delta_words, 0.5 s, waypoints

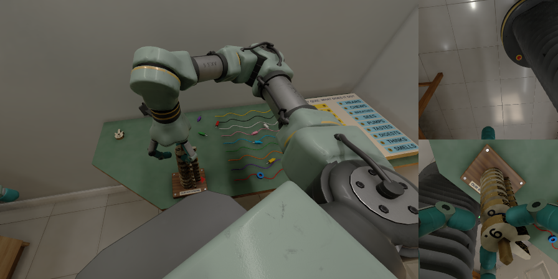R -89 392 272, 0 100 2, 93 -1 38, 36, tips 0 -22 133, 24 13 134, -24 14 134. L -380 258 55, 0 100 0, 83 0 56, 142, tips 0 82 147, 71 -41 147, -71 -41 147. Base. Head -34 50. Camera 598, 0 77 64, 100 0 0

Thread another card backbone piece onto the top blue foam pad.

R down 7 close 4t500487503i473507486m526506486 L right 0 tipaway 0 B500500500
